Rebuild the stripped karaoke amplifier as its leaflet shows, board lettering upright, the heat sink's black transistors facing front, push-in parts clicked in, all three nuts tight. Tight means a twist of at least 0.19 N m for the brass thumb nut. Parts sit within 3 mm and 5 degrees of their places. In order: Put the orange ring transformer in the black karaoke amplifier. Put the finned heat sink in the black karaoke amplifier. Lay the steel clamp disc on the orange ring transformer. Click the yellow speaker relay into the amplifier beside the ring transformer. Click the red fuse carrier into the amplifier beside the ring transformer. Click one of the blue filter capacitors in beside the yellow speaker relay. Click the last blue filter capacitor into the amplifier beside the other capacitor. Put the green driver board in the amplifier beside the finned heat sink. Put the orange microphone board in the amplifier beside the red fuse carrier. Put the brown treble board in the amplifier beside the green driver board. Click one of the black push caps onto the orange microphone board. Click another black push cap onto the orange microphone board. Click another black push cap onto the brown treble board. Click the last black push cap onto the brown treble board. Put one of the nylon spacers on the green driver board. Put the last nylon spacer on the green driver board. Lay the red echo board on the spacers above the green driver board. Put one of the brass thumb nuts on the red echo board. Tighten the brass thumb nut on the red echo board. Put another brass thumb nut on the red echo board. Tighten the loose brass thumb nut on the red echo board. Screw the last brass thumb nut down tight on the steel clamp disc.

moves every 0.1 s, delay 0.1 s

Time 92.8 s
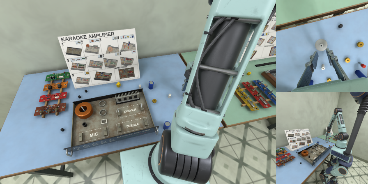C554 R568647358500600500523500403035e535510311

R509503501
hold
hold
hold
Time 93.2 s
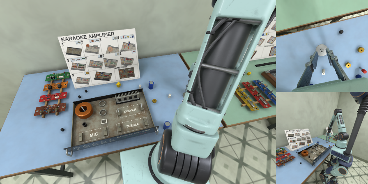C554 R571648359500600500523500403035e538512313

R500506500
R500512500
R500512500
R500508500
